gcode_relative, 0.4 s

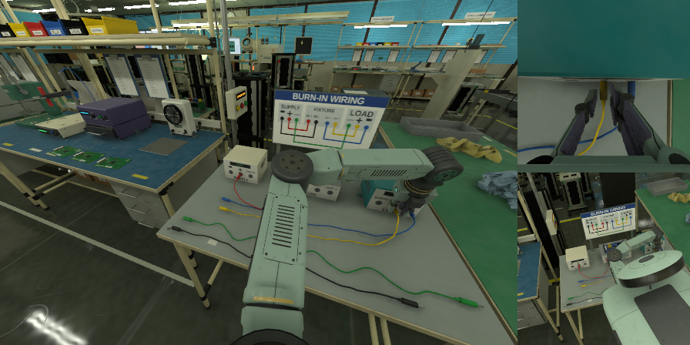R 733 -411 58, 30 -19 -93, -18 -97 14, 22. Base. Camera 243 13 518, 80 12 -58, 15 -99 0

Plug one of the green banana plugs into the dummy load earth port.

G91 G1 X-32.0 Y0.5 Z19.7 A1.3 B-1.1 C-7.4 S22.1
